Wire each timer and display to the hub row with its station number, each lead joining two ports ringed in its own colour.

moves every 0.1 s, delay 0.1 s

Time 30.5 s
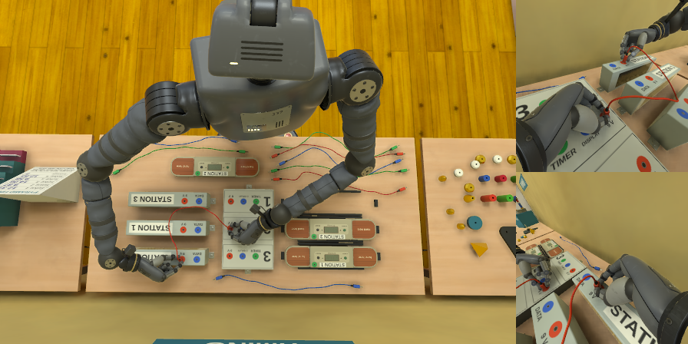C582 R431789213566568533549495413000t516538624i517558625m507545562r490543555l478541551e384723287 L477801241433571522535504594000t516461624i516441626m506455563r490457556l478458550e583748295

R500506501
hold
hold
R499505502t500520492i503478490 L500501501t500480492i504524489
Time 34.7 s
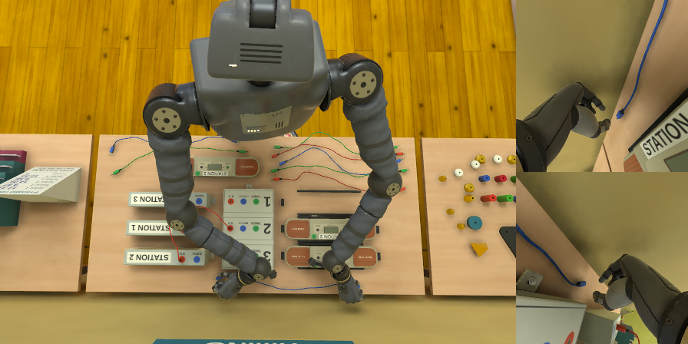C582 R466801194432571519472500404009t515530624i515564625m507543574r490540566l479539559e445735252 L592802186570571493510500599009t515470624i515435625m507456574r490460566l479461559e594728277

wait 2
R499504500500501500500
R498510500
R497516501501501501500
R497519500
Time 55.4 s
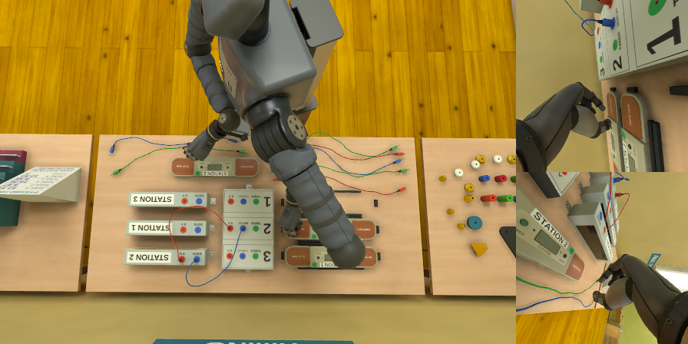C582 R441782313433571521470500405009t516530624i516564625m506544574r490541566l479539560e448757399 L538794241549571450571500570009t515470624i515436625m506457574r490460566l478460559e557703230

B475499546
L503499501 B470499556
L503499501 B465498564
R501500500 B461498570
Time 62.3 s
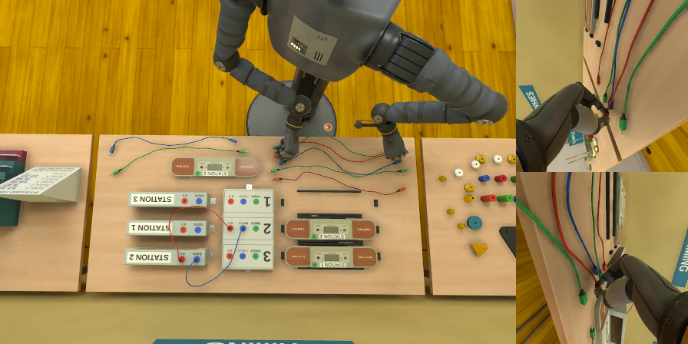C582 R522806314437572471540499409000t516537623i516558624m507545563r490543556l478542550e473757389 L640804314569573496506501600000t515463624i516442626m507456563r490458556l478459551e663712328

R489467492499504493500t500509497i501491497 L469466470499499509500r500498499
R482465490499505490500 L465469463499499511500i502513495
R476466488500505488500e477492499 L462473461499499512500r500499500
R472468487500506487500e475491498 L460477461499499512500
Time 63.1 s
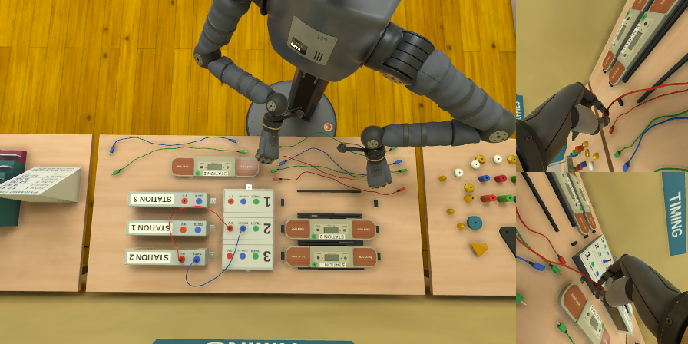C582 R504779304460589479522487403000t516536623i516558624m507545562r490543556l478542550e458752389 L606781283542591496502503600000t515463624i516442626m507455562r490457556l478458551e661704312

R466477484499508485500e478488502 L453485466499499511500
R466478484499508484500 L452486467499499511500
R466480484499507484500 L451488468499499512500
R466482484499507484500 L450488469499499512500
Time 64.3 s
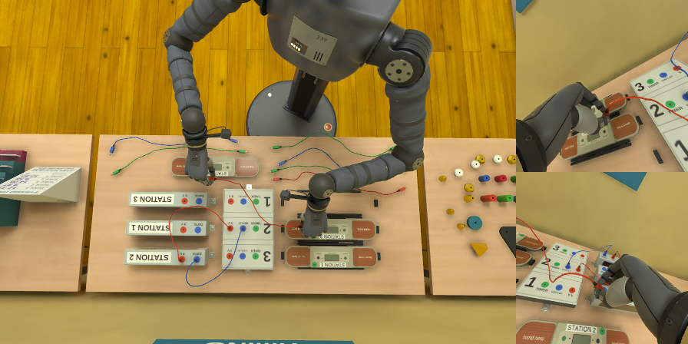C582 R461759282525594477475484405000t516536623i516558624m507545562r490543556l478542550e436737393 L536768243487599494493505600000t514462624i517442626m507455562r490457556l478458551e617740298

R466503485499508484500t500510497i502490497 L447502475499498516500
R466505485499507484500 L447504476498498517500
R467507485499507484500 L448507477498498517500t508472487
R468511485499508484500 L448510476499498518500e463502500
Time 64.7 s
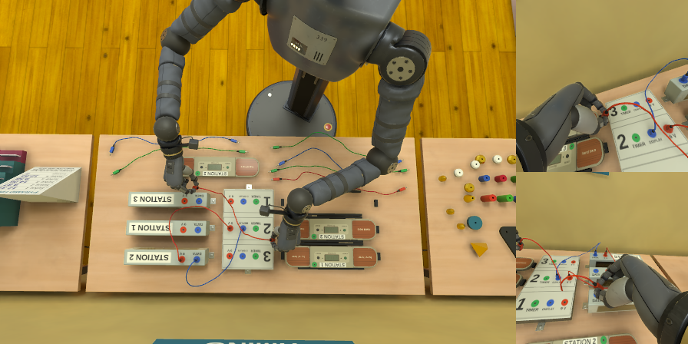C582 R447761275545585472461491408000t515536623i516558625m507545562r490543556l478542550e434735391 L511768231464593492489504599000t512462623i516442626m507455562r490457556l478458551e599743296

R470515486499507485500 L449514476499497518500e463500500
R473519487499506487500 L451519477498497518500
R480523490499505490500 L456524480498498517500
R486524494499504494500t501512496i502487495 L464528483499498514500
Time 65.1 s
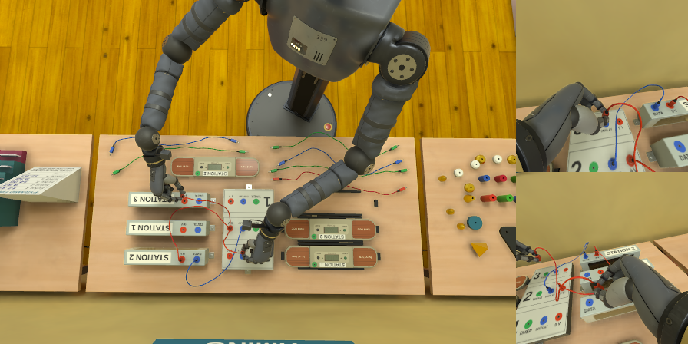C582 R435767269559573466451499413000t515537623i517558625m507545562r490543556l478542550e436736385 L487775221441580490485502599000t513462624i516442626m507455562r490457556l478458551e581743296

R493525497500502497500t501515495i502485494 L475532487499498510500
R498524499500501499500t501513496i502487495 L485535492499499507500
R500521500t502515495i502485494 L494533497
R500518500t501510497i501489497 L500528499
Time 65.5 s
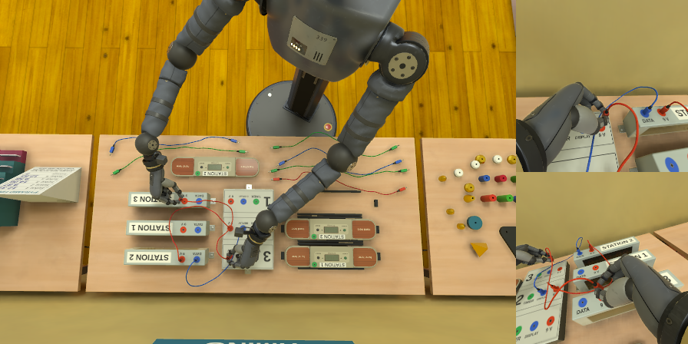C582 R432778268562570464449501414000t515537623i517558625m507545562r490543556l478542550e440738381 L476788216431571488484500599000t513462624i516442626m507455562r490457556l478458551e567741297

R501513500i501489496 L502521500t507475489i505524489
R500508501 L502513501t507483494i503516494
R500503500 L501506501t506487496i502512496
hold
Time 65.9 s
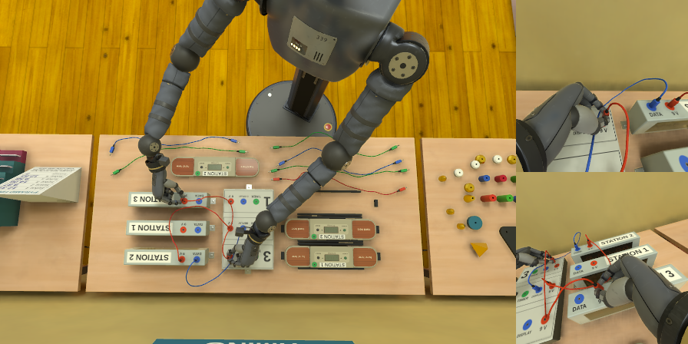C582 R432783268562570464449501414000t515536624i516558625m507545562r490543556l478542550e442739380 L476795216431571488484501599000t516463624i516442626m507455562r490457556l478458551e563740298

Lt502486495
hold
hold
L502503500495499499500
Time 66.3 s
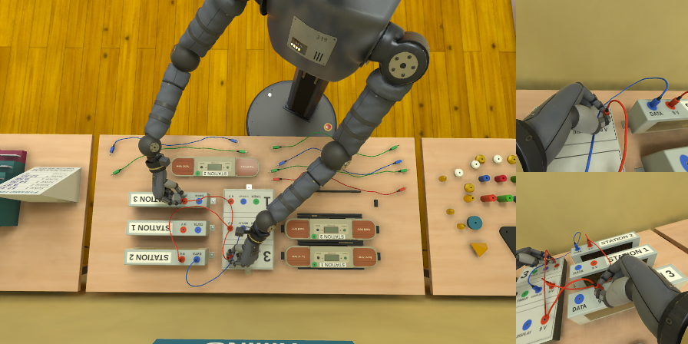C582 R432783268562570464449501414000t515536624i516558625m507545562r490543556l478542550e442739380 L476795216431571488483501599000t517463624i516442626m507455562r490457556l478458551e562740299

L503507501491499499500
L501507502493500499500t501485495i503515495
L500504501t499487496
L500503500i502516494
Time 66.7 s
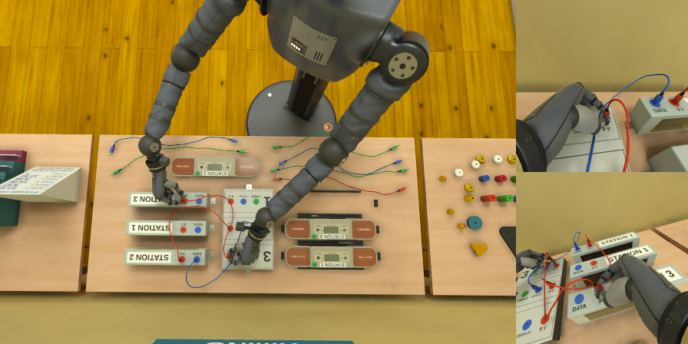C582 R432783268562570464449501414000t515536624i516558625m507545562r490543556l478542550e442739380 L477798216432571481483510598000t517463624i517441626m507455562r490457556l478458551e561742302

L500505500
L501506500
L501507500t501483494i503518493e499496496
R500501500 L501507500t502480492i504521491
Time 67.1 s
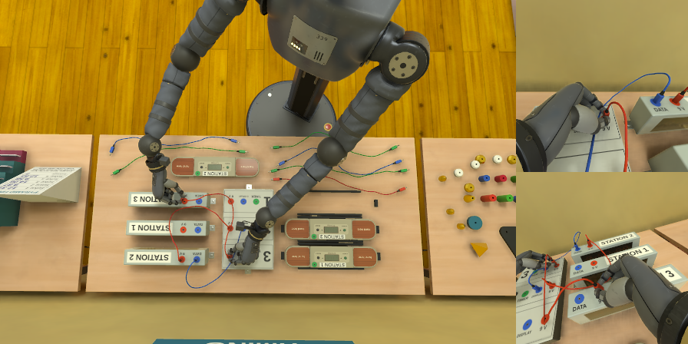C582 R432783268561570464449501414000t515536624i516558625m507545562r490543556l478542550e442739380 L477799216431570481483510598000t515464624i516442626m507455562r490457556l478458551e559741302

Lt502477491i504523490
Lt502475489i505526488
L501506500t502472487i505529486
Lt502471487i504530485
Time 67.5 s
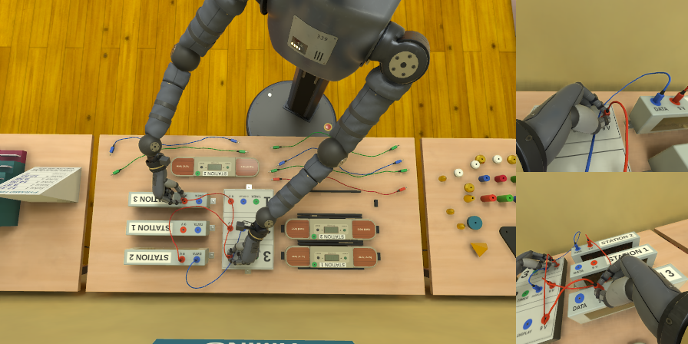C582 R432783268562570464449501414000t515536624i516558625m507545562r490543556l478542550e442739380 L477799216431570481483510598000t516463624i517443626m507455562r490457556l478458551e559740301

hold
hold
Rt502511496 L502507500
L501508500
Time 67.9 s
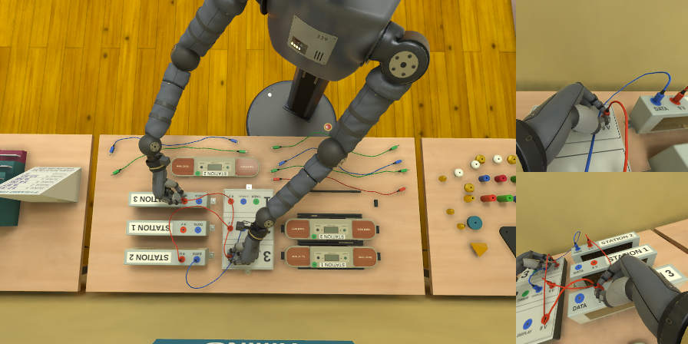C582 R432783268562570464449501414000t515536624i516558625m507545562r490543556l478542550e442739380 L477799216431570481483510598000t516463624i517443626m507455562r490457556l478458551e559740301

hold
hold
hold
L502508501498500499500
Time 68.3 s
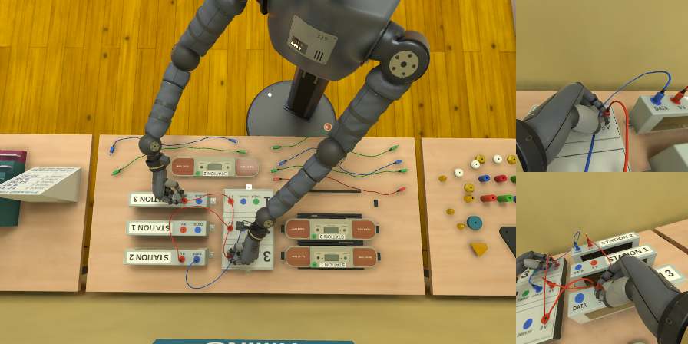C582 R432783268561570464449501414000t515536623i516558625m507545562r490543556l478542550e442739380 L477800216431570481483510598000t517463624i517443626m507455562r490457556l478458551e558740301

L502510502496500499500
L501511503496500498500
L502513502e497498500
L502514502499499498500e498497497
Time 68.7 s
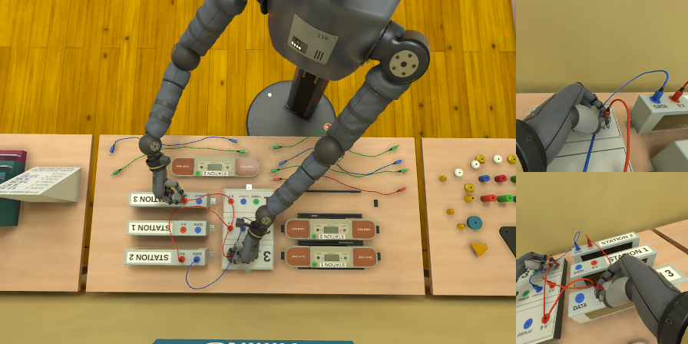C582 R432783268561570464449501414000t515536623i516558625m507545562r490543556l478542550e442739380 L476800216431569477483516597000t517462624i517443626m507455562r490457556l478458551e557740302

L502515502499499498500
hold
L500510502500500499500
hold
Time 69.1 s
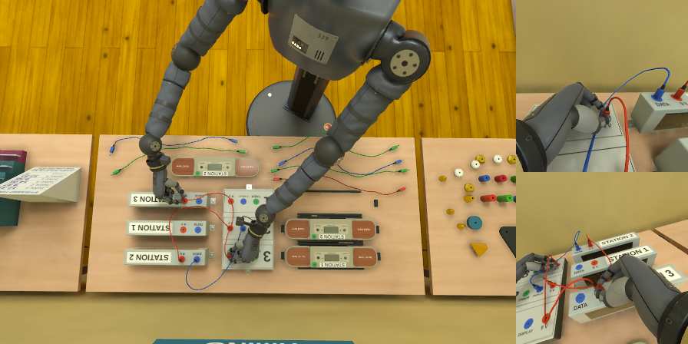C582 R432783268561570464449501414000t515536623i516558625m507545562r490543556l478542550e442739380 L477801216432569475483519597000t518462624i517442626m507455562r490457556l478458551e556738301

hold
L501509502t500473487
L501507502t499480492i503522490m500500502r500501502l500501501
L500505501t497496498i500507497m500501507r500501504l501502505
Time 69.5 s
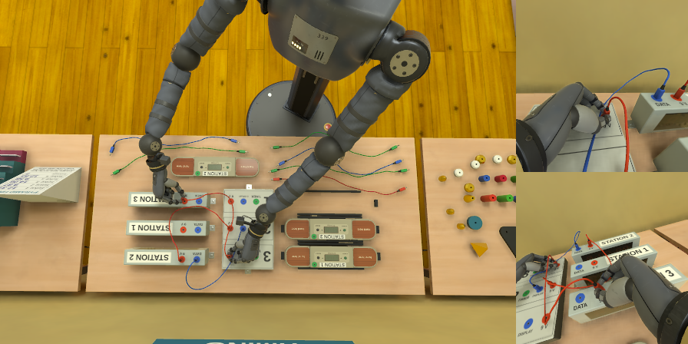C582 R432783268561570464449501414000t515536623i516558625m507545562r490543556l478542550e442739380 L477801216432569474483519597000t519462624i517442626m507455562r490457556l478458551e557739301

L500503501t497507500i499496499m500500507r500504507l500501505e506503499
L500501502t496509501i498494500m500501506r500502507l501502507e508503498
L501499501t497510501i499495500m500500503r500501505e507503500
L503495502m500500502r500499503e509505503
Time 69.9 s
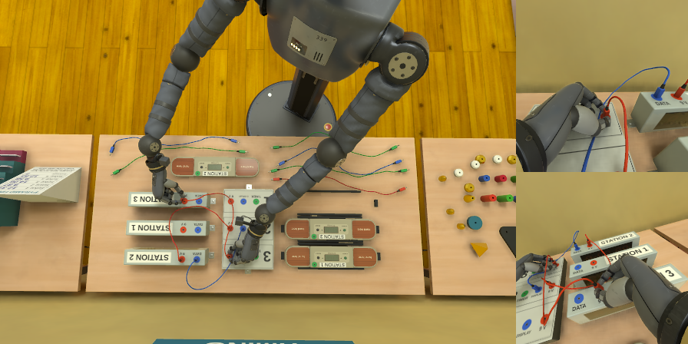C582 R432783268562570464449501414000t515536623i516558625m507545562r490543556l478542550e442739380 L477801216433569475483519597005t516467624i516437626m507456570r490460564l479461558e559741301

L506491502i500499500m500500502r500500502l500500501e514508504
L508481502t499503500i500501500m500500502r500500501e522510502
L507472503
L501464506501501502500t499501500m500500502
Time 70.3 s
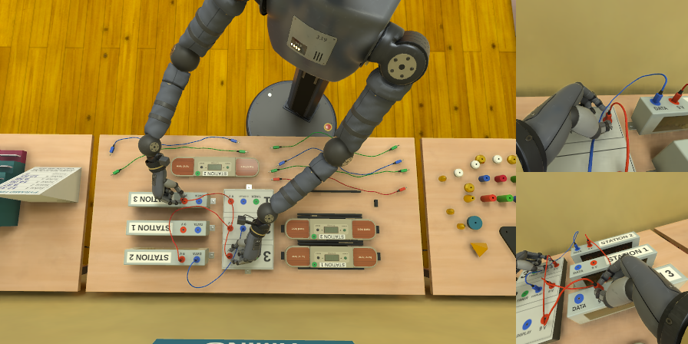C582 R432783268562570464449501414000t515536623i516558625m507545562r490543556l478542550e442739380 L479795217433570475483519597012t515473624i516436626m507456573r490460566l479461560e565744302

L493460511502501505500t500499500
L483465518504501509500t501497500
L474473524506501512500e497503506
L469483526506501514500e489503510
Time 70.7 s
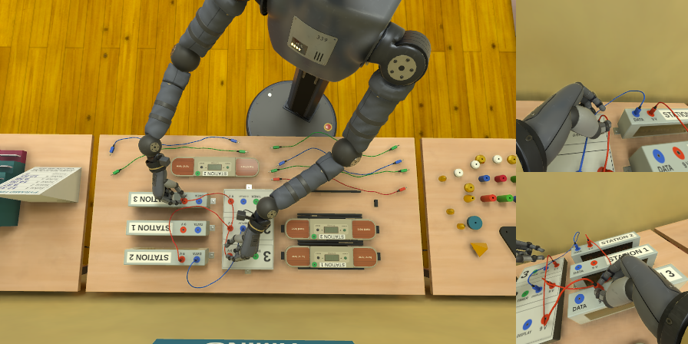C582 R432783268562570464449501414000t515536623i516558625m507545562r490543556l478542550e442739380 L474779224426564479482512598011t515472624i516436626m507456574r490460566l479461560e572746303

L470491525506501514500
L478496520505501510500
L486498513503501507500
L493499506
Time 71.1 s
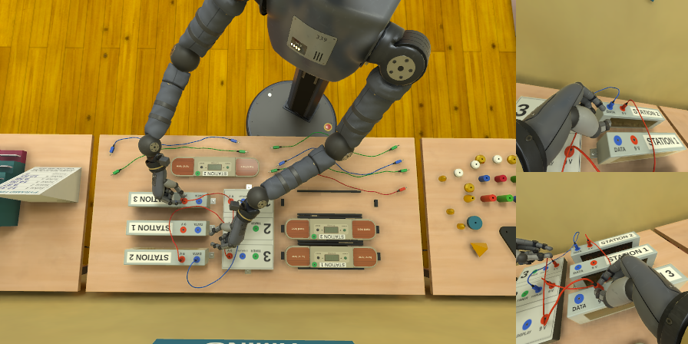C582 R432783268562570464449501414000t515536623i516558625m507545562r490543556l478542550e442739380 L463775234416551484483501598010t515471624i516436626m507456574r490460566l479461560e567748308

L498500502501500501500
L500500500
hold
hold
R503501498501500501500t502510497i502491497
